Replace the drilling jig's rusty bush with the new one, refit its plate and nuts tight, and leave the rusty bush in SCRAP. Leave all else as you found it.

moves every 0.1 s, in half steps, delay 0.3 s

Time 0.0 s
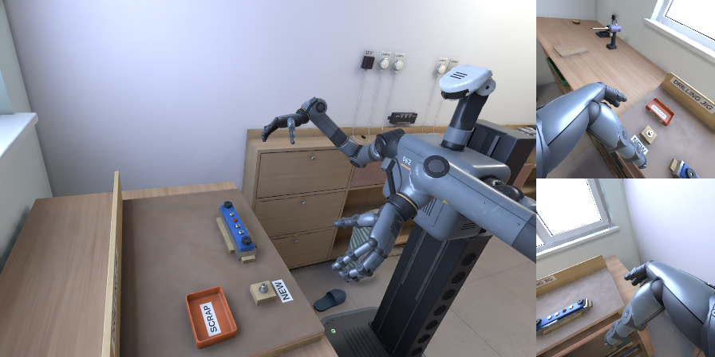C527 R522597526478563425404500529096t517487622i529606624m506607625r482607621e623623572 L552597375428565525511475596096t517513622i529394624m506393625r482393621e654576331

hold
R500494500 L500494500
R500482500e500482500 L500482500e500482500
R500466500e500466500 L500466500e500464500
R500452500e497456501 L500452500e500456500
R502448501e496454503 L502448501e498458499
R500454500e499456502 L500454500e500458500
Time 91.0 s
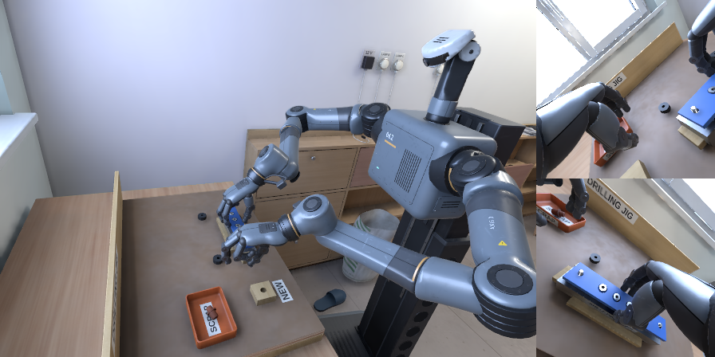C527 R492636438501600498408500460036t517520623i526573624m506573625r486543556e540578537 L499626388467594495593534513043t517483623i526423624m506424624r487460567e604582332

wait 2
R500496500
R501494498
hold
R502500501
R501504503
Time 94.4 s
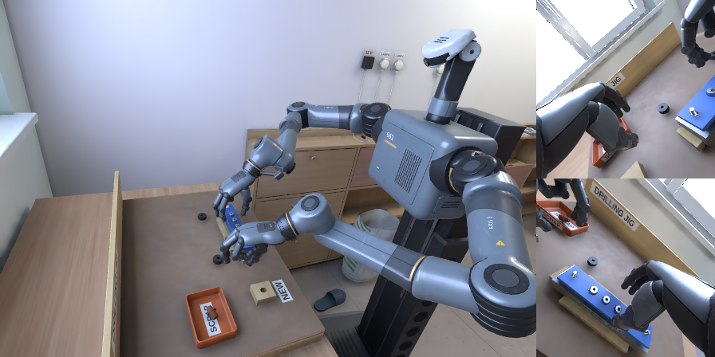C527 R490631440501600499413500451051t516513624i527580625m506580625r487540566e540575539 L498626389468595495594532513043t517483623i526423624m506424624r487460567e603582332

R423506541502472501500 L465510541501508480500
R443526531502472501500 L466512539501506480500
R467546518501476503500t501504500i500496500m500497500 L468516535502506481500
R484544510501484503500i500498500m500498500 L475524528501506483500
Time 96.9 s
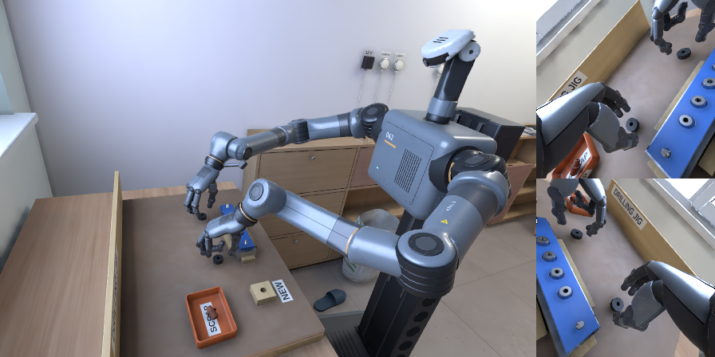C527 R464638454500600500440500420043t517518623i526577624m506577624r487540567e543590535 L484637405500600500600500502043t517483623i526423624m506424624r487460567e579582348

R497524501t500503500i500496500m500496500r500500501 L496518498t500499500i500500501m500500501r500499500
R499520502t500502500i500496500m500496500r500500501 L499520497t500494500i500503500m500503500r500500499
R500512500t500501500i500499500m500499500r500500501 L501518498t500499500i500502500m500502500r500500501
Rt500506499i500498500m500498499r500500498 L500512500t499500500i500501500m500501500
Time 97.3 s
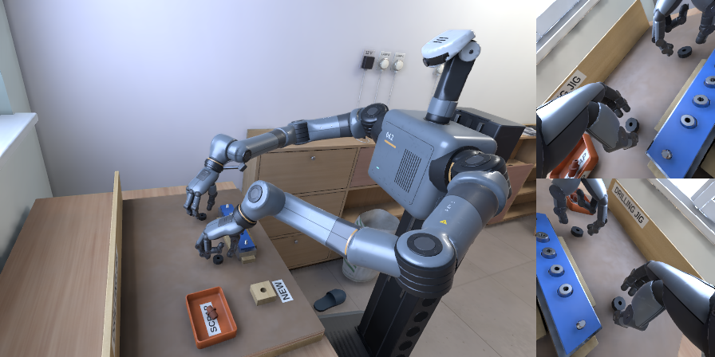C527 R464641454500600500440500420040t517520623i526576624m506576624r487540566e543591534 L483638405500600500600500502040t517481623i526424624m506424624r487460566e579583348

Rt499500500i500501500m500499500r500500499 L500506500t500496499i500503499m500503499r500500499
Rt500505500i500497500m500497500r500500498 Lt500501500i500501500m500501500r500499500
Rt500497501i500499501m500500501r500500501 Lt500495499i500503499m500503499r500500499
Rt500502500i500498500m500499500r500500501 Lt500501501i500500501m500501501r500500501
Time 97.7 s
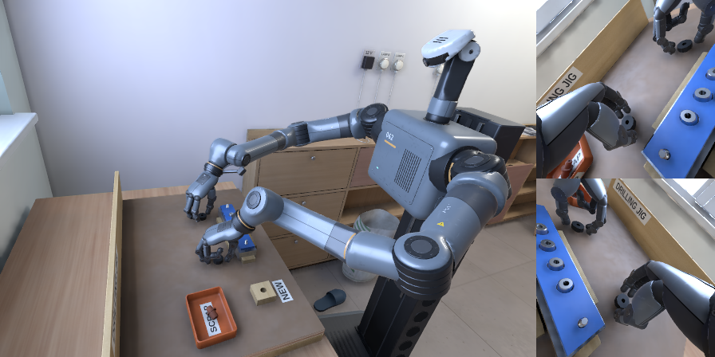C527 R463644454500600500440500420033t517523623i526573624m506572624r487540567e543592534 L483642405501600500600499502035t517477623i526426625m506427624r487460567e579585349

Rt500500501i500499500m500499500 L500500500t500495501i499506501m500507501
Rt500504500i499494500m500495500 Lt500498501i499509501m500504501
Rt500504500i500496500 Lt500496500i499506500m500506500
Rt500505500i500495500m500496500 Lt500496500m500505500
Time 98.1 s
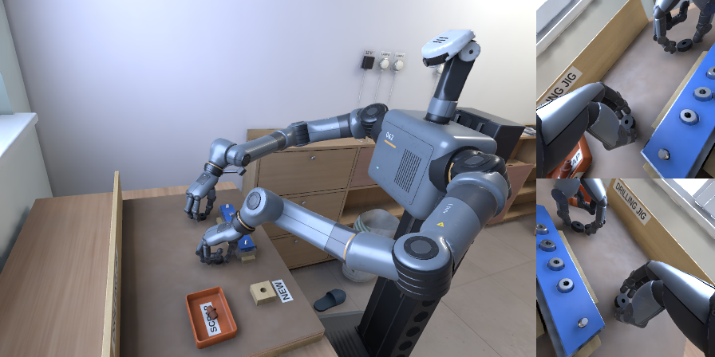C527 R463644454500600500440500420029t517525623i526571625m506571624r487540567e543592534 L483642405500600500600500502031t517475623i526428624m506429624r487460566e579585349

Rt500499500i500499500m500495500 Lt500495499i500503499m500503499r500500499
Rt500504499i500496499m500499499r500500499 Lt501490497i500506498m500504498r500500497
Rt501510497i500494498m500497498r500500497 Lt501489497i499507498
Rt501512497 Lt501488497i499508498m500505498r500500497
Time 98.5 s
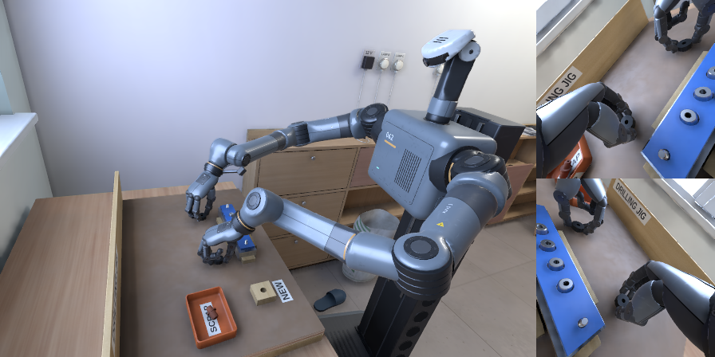C527 R463644454500600500440500420023t517527624i525567625m506566624r487540567e543592534 L483642405500600500600500502022t517473624i525434625m506435625r487460567e579585349

Ri499494499m500497499r500500497 Lr500500497
R502500501r500500497 Lr500500497
Rr500500497 Lr500500497
Ri499493498r500500497
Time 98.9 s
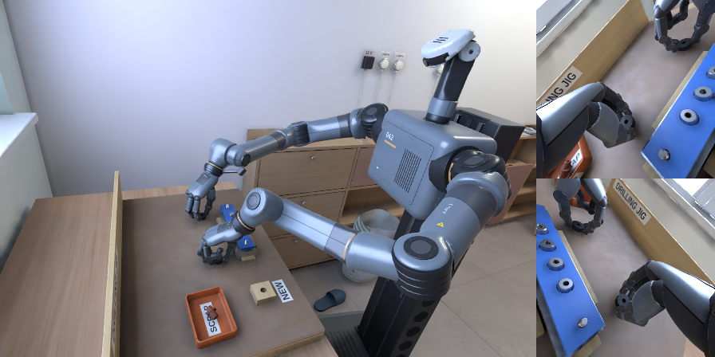C527 R463644454500600500440500420021t516529623i525567624m506565623r487540564e543592534 L483643405501600500600499502020t516472623i525435625m506436624r487460563e579585349

R500498500 L500498500t502489497r500500497
R500492500r500501497 L500492500
R500484500500496500500 L500484500
R500478500499482502500 L500478500500494500500r500499498
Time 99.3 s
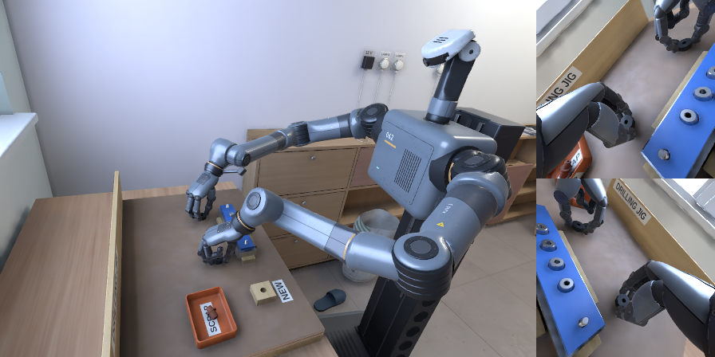C527 R463644454500600500440500420020t516529623i525566625m506565624r487541560e543592534 L483642405500600500600500502020t516472623i525435625m506436624r487460560e579585349

R500474500500464500500r500501498 L500474500500486500500
R500466500500444500500 L500464500500476500500
R500456500500426500500t502511497m500496499r500501499 L500456500497470501500r500498499e488486507
R501450498500418500500t502513497i499492498 L502450501497468501500e481480511
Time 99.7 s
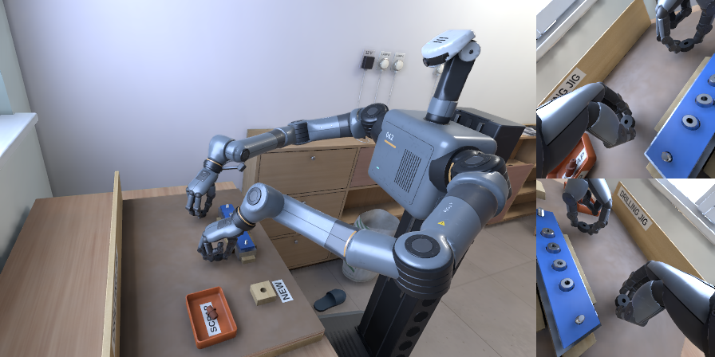C527 R463641454500600500448500415020t516529623i525566625m506565624r487541558e543590534 L483639405500600500600500506020t517472623i525435625m506436624r487459557e579584349

R505452498498416499500t503514496m500495499 L506454505500468500500t502488497m500505498
R519462502498418499500t503515496i499491498m500495498 L517466510500468500500t502486497i499508498m500506498
R532470507498416499500 L531478519497468501500t502488497m500505498
R542486514500416500500t502514496 L539488525497468501500t502487497m500506498
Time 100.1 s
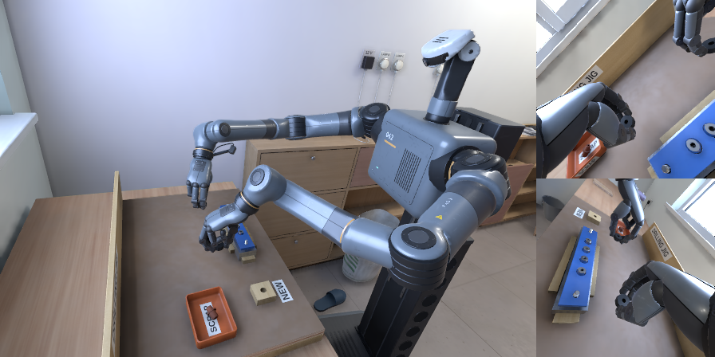C527 R463631454500600500500500400020t516529623i525566625m506565624r486543557e537583525 L483629405500600499596500528020t517472623i525435625m506436624r486457556e576581350

R546496515500418500500 L543494527499468502500t502485496i499509498
R548500516501418498500 L542500524500468500500t502484496m500507498
R549502514503418499500 L541500526498468499500i499510497e486512524
R543504512502424501500e497486479 L537502524498470499500e486510524
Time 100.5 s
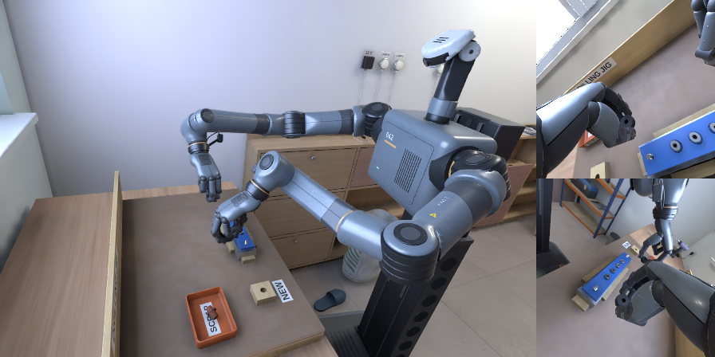C527 R470626456501600498559498419020t517529623i525566625m506564624r486543557e532577512 L490625409499600499586502550020t517472623i525435625m506436624r486457556e574581353

R537506511502434501500e496478489 L533504520500474500500e488512521
R524510509503450499500e497478488 L522510515500480500500t502487496i499508498m500505498
R513512504501470498500e496486485 L510512507498488499500t502489497i499507498m500504498
R504510500500484500500t501512497i499492498m500497499e498492490 L504512502
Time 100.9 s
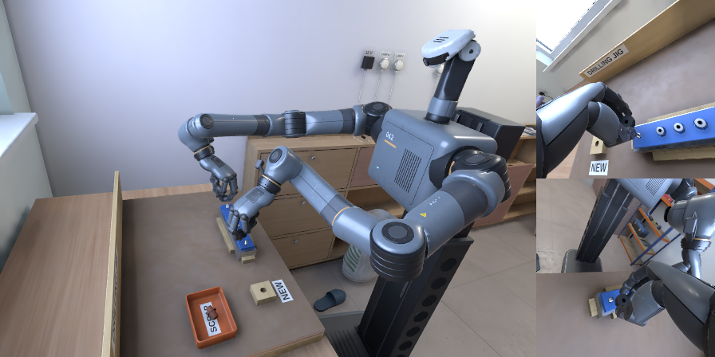C527 R480626458502600499594498466020t517529623i525566625m506564624r486543557e531574505 L499625414499600498572502569020t517472624i525435625m506436625r486457556e572584358

R500508500t501509498i499493498m500498500e499492497 L500510500
R500508500 L500506500
Rm500497499 L502504501
R502502501
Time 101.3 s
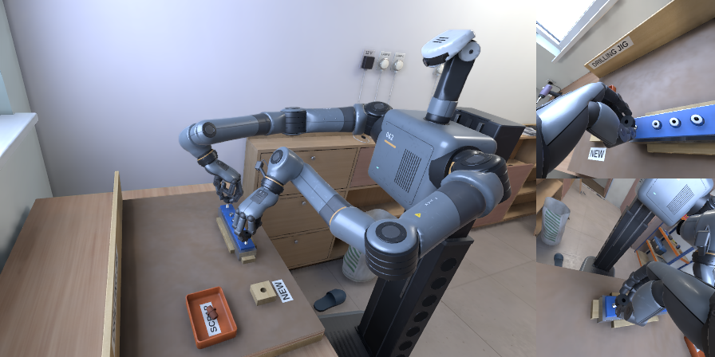C527 R482628459502600499599498487020t517529623i525566625m506564624r486543557e531571503 L501628416499600498566502575020t517472624i525435625m506436624r486457556e571587361

L500500500
hold
hold
R500502500503500499500 L501500498504500502500
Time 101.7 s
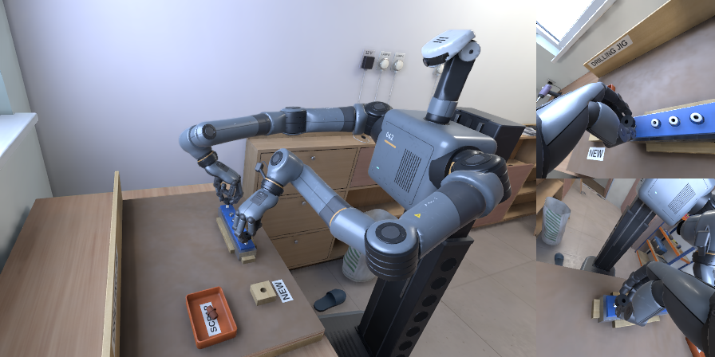C527 R482629460502600500599498486020t517528623i525566625m506564624r486543557e531571503 L501629416499600498567502575020t517472624i525435625m506436624r486457556e571587361

R500506500 L500502496510500503500
R501506498504500500500 L500506496510500503500
R501506498 L504506497
L502504501502500501500
R501504503 L501504503
